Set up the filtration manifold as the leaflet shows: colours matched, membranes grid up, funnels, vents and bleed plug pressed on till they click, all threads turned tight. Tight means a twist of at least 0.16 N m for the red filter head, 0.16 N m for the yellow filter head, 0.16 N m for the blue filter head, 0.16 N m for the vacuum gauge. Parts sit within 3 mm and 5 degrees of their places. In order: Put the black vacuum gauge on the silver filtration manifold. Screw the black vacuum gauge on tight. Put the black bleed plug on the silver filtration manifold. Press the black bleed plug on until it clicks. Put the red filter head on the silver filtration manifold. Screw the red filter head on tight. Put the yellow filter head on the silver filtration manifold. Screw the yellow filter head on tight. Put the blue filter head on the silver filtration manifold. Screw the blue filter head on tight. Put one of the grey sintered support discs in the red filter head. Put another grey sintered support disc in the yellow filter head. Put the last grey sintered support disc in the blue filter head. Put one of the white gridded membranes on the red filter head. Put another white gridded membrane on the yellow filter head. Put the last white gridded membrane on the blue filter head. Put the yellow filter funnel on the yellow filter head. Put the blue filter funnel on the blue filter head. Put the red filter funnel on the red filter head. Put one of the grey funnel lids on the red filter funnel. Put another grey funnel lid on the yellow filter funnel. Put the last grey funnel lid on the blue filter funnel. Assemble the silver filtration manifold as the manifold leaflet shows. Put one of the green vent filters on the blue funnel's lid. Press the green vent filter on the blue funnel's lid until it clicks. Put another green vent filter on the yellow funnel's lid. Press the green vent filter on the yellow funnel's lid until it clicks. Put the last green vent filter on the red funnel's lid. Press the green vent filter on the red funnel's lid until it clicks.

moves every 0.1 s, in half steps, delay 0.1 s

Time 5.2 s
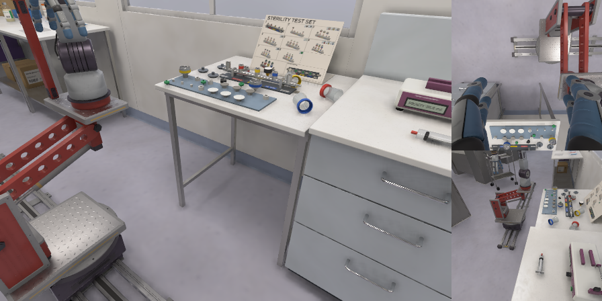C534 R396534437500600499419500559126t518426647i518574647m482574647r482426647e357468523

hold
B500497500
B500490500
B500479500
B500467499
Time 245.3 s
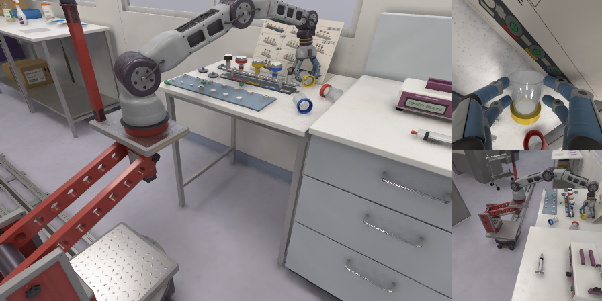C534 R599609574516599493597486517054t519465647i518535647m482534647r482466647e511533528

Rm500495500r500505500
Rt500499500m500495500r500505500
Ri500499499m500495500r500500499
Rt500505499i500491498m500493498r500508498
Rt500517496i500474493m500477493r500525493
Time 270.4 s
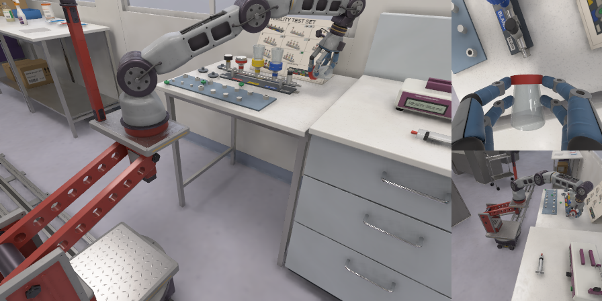C534 R594584533476597501581520555047t518469646i518532646m482530646r482470646e519526504

R394406552458492498500
R391414556458492496500
R388424563459490492500
R387430569459490488500
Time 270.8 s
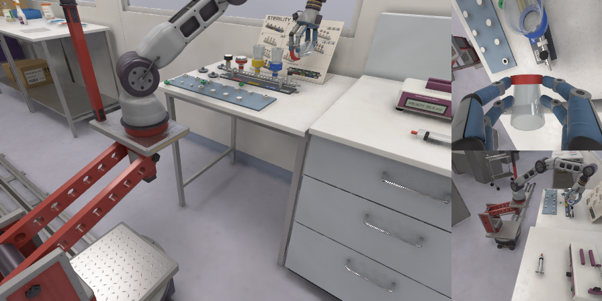C534 R570564544481593469578533552047t518469646i518532646m482530646r482470646e502509516

R386442577460490484500
R385450583460490480500
R387466589461490474500
R388480593462488470500
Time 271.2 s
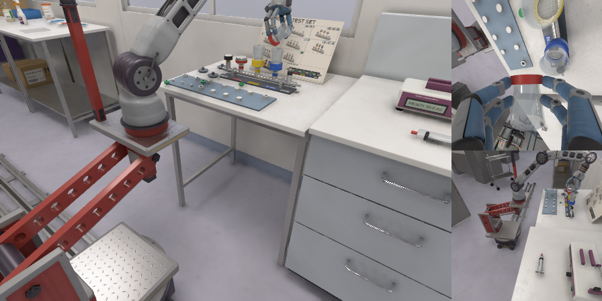C534 R551556558495584447580535549047t518469646i518532646m482530646r482470646e484500528

R391500600463486465500
R395518603465484459500
R405540604470480453500
R416560599473478450500
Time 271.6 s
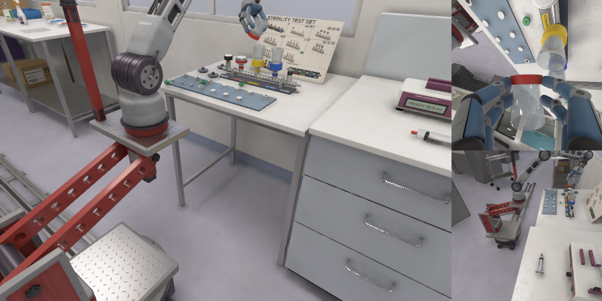C534 R531558578524567430583524551047t518469646i518532646m482530646r482470646e467501542

R434582586479478447500
R452596566485476447500
R474592539491482462500
R487578518495488477500
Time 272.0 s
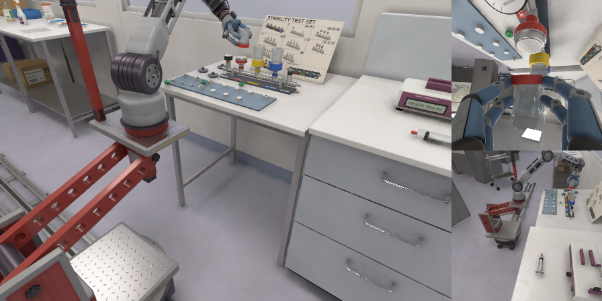C534 R521575592554545429579503562047t518469646i518532646m482530646r482470646e457509555

R497546506
hold
hold
hold
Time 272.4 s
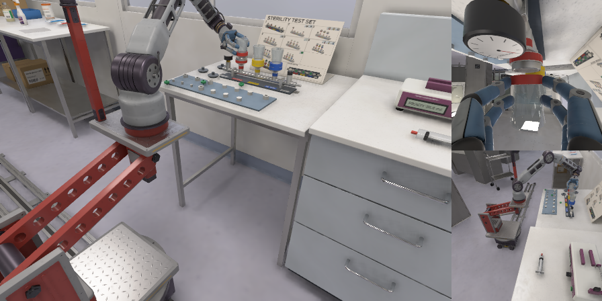C534 R520581593557543430577500563047t518469646i518532646m482530646r482470646e456512557

R500506498505500505500
R499514496509500507500
R499518496509500505500
R498518498
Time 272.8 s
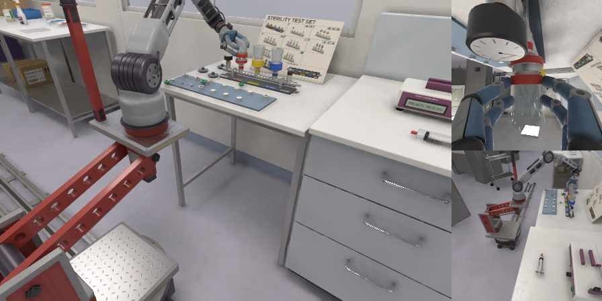C534 R520583592556547432577500563047t518469646i518532646m482530646r482470646e457510556

R500516500
R500516500
R500514500
R500506498
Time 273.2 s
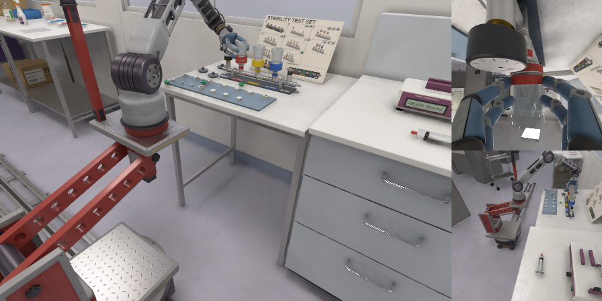C534 R520585593556548433577499563047t518469646i518532646m482530646r482471646e457511557

hold
hold
R500508498
R500514498
R501518496
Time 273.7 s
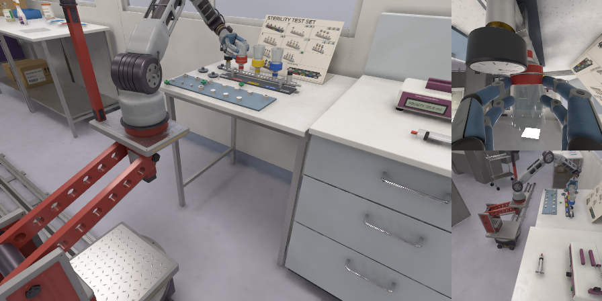C534 R520586593556548432577499563047t518469646i518532646m482531646r482471646e457511557

R501520496
R501520496
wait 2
R501512496
R501506496
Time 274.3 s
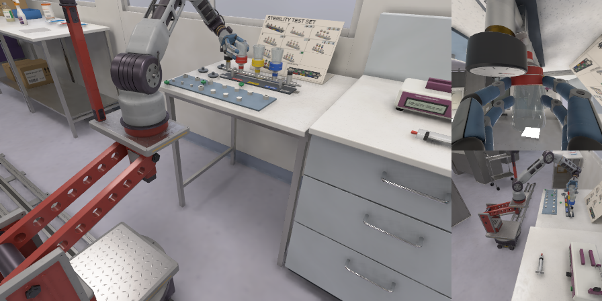C534 R520586593556547432577499564047t518469646i518532646m482531646r482471645e457512557

R501500496
R501494496
hold
hold
